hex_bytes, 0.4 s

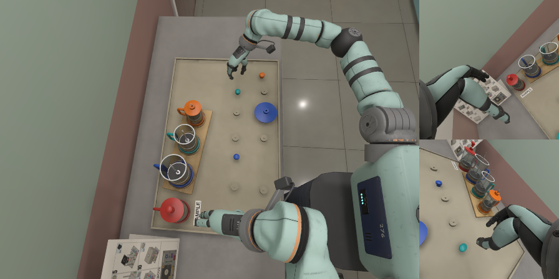R 50 817 534, 6 99 -14, -89 -1 -46, 19, tips 13 17 104, 13 62 105, 5 37 62. L -4 543 4, 0 100 0, 100 0 -7, 81, tips 13 10 103, 18 -89 104, 3 -90 105. Base. Camera 1854, -6 95 32, 100 7 0

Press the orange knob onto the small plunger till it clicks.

7464019E682D6D36E7BEB7FE7F3800800800800800800800800800800800800800000800800800800800800800800800800800800
